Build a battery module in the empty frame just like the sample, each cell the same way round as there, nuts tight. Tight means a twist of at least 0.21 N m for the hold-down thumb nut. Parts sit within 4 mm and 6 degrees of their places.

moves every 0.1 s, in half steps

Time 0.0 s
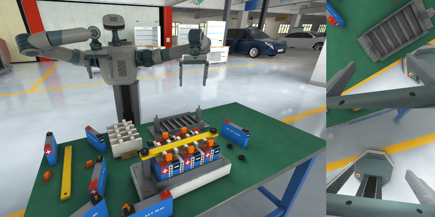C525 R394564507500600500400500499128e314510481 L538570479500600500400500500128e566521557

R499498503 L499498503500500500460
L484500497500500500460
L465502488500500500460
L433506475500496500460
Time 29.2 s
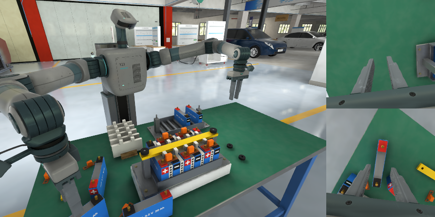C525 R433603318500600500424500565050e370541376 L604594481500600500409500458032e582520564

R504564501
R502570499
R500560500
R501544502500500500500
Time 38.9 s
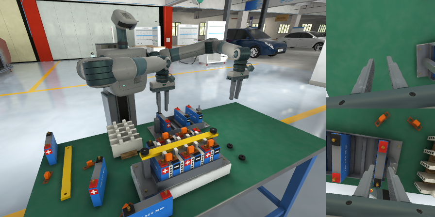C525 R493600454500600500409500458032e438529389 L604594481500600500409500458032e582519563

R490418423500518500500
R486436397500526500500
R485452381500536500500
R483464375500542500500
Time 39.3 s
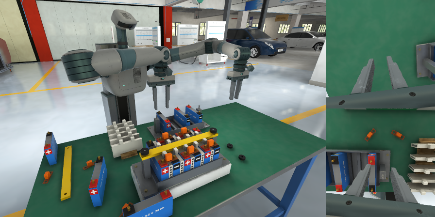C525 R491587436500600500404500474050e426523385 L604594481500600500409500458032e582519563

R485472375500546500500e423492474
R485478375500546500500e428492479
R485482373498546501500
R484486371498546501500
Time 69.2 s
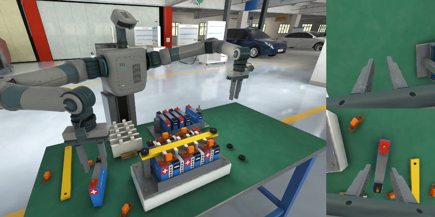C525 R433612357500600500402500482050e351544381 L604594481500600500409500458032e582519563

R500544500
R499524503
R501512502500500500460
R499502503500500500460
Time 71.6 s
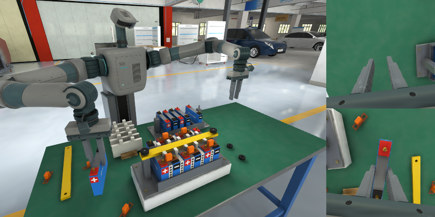C525 R434607359500600500402500481027e352542381 L604594481500600500409500458032e582519564

R554402584500494500500
R566424601500494500500e560468483
R571440610500494500500e568470483
R573452615500494500500e581472483
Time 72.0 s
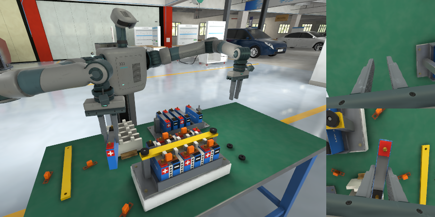C525 R446592377500600500402500478027e360537378 L604594481500600500409500458032e582519563

R576460619500494500500e587478483
R576468621502492499500e594480485
R579472617501492497500e603482488
R579474617500492500500e613478491
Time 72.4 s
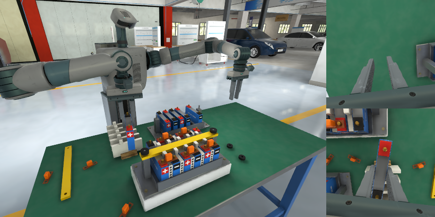C525 R459588397500600500404500474027e375533376 L604594481500600500409500458032e582519564

R583474616500494500500e623478497
R585472616500494500500e629476503
R586472613502492499500e631476511
R588474611501492497500e632474519
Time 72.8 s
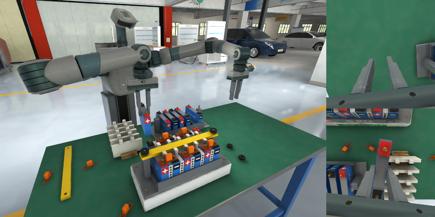C525 R473584416499600500405499470027e396529376 L604594481500600500409500458032e582519564

R589474608501492497500e635470528
R590474606499494498500
R592472605500494500500
R595472602500494500500
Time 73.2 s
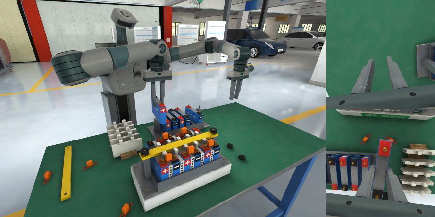C525 R489580434499600500406499466027e419524382 L604594481500600500409500458032e582519564

R597474601500492500500
R598474597499492498500
R600476596499492498500
R601480594501494497500e613482577
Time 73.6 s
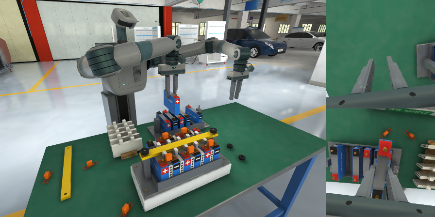C525 R507577450499600500407499462027e442520393 L604594481500600500409500458032e582519564

R602486596501494497500e608486583
R601500594499494498500e606496588
R598514590499494498500e600506590
R586540580499494498500
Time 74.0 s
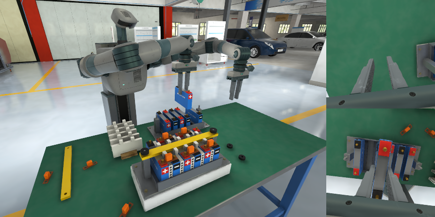C525 R524578466499600500409499459027e460519408 L604594481500600500409500458032e582519564

R569564564
R542588539
R521598521
R504588505
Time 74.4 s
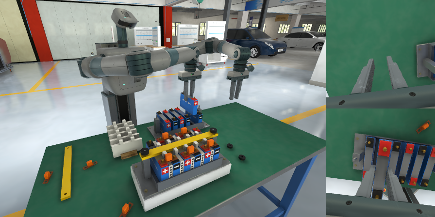C525 R532593473500600500409500458027e469527416 L604594481500600500409500458032e582519563

R498568501
R496536499
hold
hold
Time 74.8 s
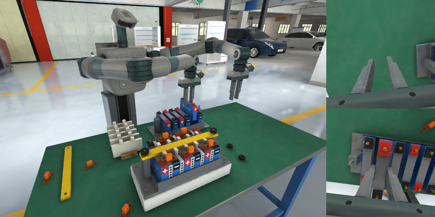C525 R532600473500600500409500458027e470532415 L604594481500600500409500458032e582519563

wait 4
R496496499
hold
hold
R496506499
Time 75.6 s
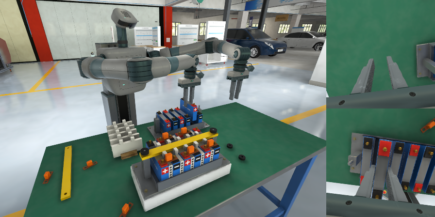C525 R532601473500600500409500458027e469532415 L604594481500600500409500458032e582519563

R496518499
R496524499
R497522499
R497520499
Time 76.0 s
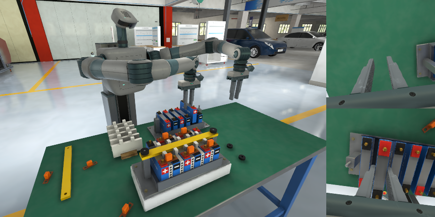C525 R532605473500600500409500458027e469535415 L604594481500600500409500458032e582519563

R496520499
R496524501
R496530501
R496534501
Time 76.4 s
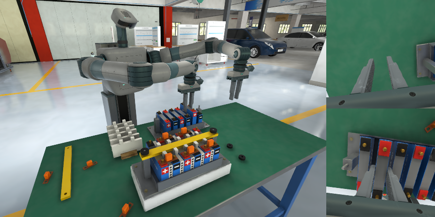C525 R532610473500600500409500458027e470538415 L604594481500600500409500458032e582519563

R496534501
R498526501
R496520499
hold
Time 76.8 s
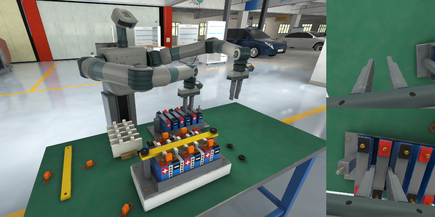C525 R532615473500600500409500458027e470542415 L604594481500600500409500458032e582519563

hold
hold
R496502499500500500510
R496496499500500500505
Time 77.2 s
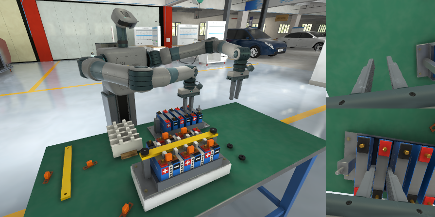C525 R532616473500600500409500458028e470542415 L604594481500600500409500458032e582519563

R496478499
R496456499 L493496498
R492428496 L478496490
R482410491 L456496480500502500500
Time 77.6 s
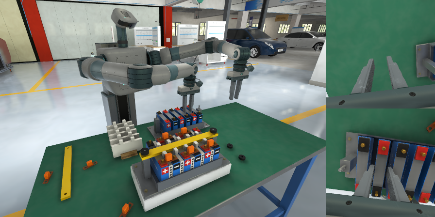C525 R531610473500600500409500458032e469538414 L603594481500600500409500458032e582519563

R458410474 L426496465500506500500
R429424455 L401496454500512500500e497488459
R404446436500502500500 L384496445500522500500e496486447
R391460428 L376496441500530500500e494484441
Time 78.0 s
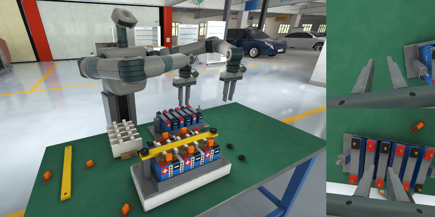C525 R524598468501600500409501458032e461530406 L592594475500600500407500462032e582517558

R381476424501504502500 L374498441500538500500e493486437
R381484424 L374498441500540500500
R381490423 L374498441500542500500
R381494423501502502500 L372496442501542502500
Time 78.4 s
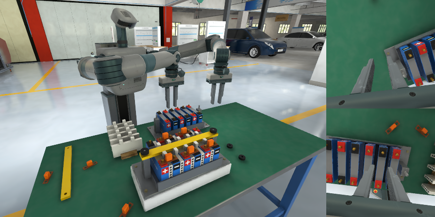C525 R503594453501600500409501459032e443529392 L569594463501600500401501486032e580514547

R378498421501504502500 L372496442501544502500e480488412
R378500421 L374496441499544503500e475486409
R378500421499504503500 L374498441498544501500
R379498423e355506454 L374498441498542501500
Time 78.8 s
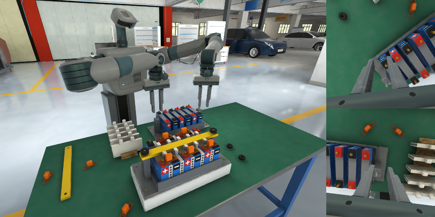C525 R483594439501600500408501461032e421530381 L548593453500600500401500512032e577511532

R381498423498504501500e350504464 L374498441500542500500
R381498423e344508472 L374498441500542500500
R381500423501504502500e341512482 L374498441500542500500
R381498424e338512491 L374496441501542502500
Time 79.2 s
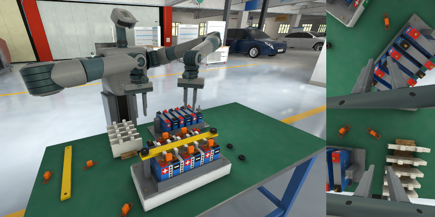C525 R465594428501600500407501463032e394531376 L529593444501600500406501533032e569510514

R381498424501504502500e342514504 L377498443501544502500
R381498424e337512514 L377496443499544503500
R381498424 L377498445498542501500
R381498424498502501500 L377498443498542501500
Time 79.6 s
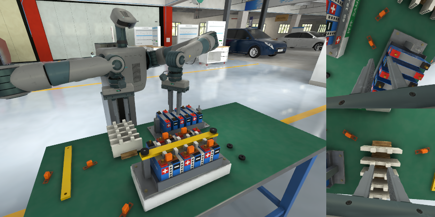C525 R445594414501600501407501464032e365533377 L508593434500600501417500556032e558510497

R384498426498504501500 L377500443498542501500e418510407
R384500426 L377500443498542501500e413512410
R384498426499504503500 L377504445498542501500e407512414
R381498424 L377508445498542501500e404518417
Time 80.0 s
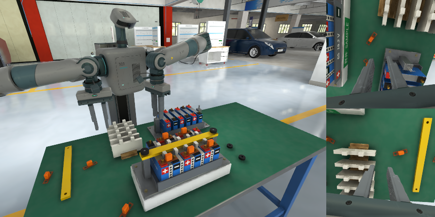C525 R423594399501600500406501466032e339536386 L485593422501600500436500577032e544511481

R383498424499504503500 L379514444498540501500
R383498424 L382522445498536501500
R383498424 L392534451500528500500
R384498426498502501500 L407546458500518500500
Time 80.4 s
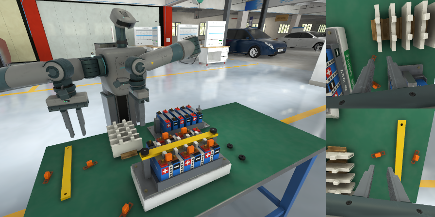C525 R406594387500600501405501468032e320539398 L467596414501600500452500588032e527516468

R389498428 L435548473498510501500e437540459
R398498436498502501500 L464544484e463530476
R418498448 L486528494e484520488
R440496464 L496514499e492510494
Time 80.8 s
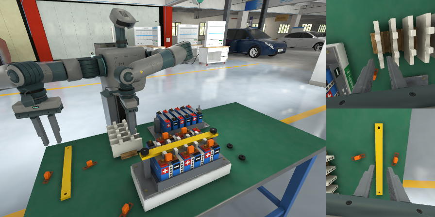C525 R387594375501600501405501469032e309540408 L456604408501600500458500591032e519521463

R467498481
R485498492
R496498499
hold
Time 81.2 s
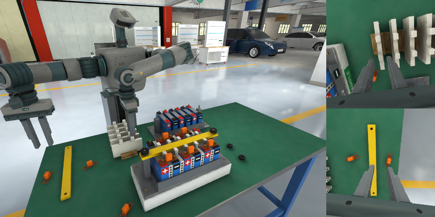C525 R381594371500600500405500469032e307540410 L456606408500600500458500591032e519522463

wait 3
R501498504 L501498504
R504498505
L503498503
R504496505
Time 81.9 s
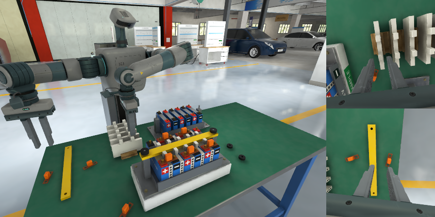C525 R382594371500600500405500469032e307540410 L456606408500600500458500591032e519522463

L501498504
hold
hold
L501500502
L499516503501502502500
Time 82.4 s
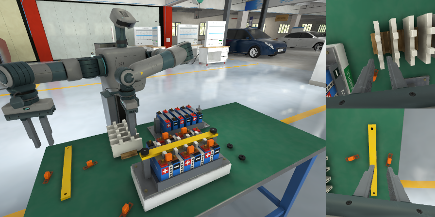C525 R382594371500600500405500469032e307540410 L456606408500600500458500591032e519522463

L499534503
L499546504
L499546504
L499534504
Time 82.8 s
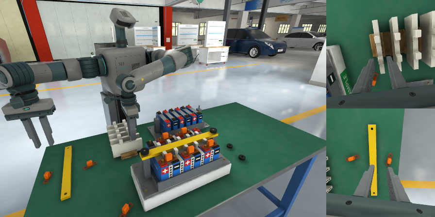C525 R382594371500600500405500469032e307540410 L456613408500600500458500591032e519526463

L499522504
L501510502
L501504502500500500468
L501498502
